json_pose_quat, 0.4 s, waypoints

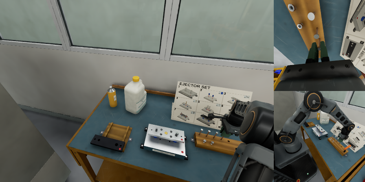R 506 -234 97, 0 0 -100, 100 -9 0, 10. Base. Camera 26 182 687, 79 14 -59, 17 -99 0
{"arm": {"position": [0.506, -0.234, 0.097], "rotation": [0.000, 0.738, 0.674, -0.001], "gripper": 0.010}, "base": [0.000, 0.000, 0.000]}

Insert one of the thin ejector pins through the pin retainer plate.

{"arm": {"position": [0.505, -0.230, 0.161], "gripper": 0.007}}
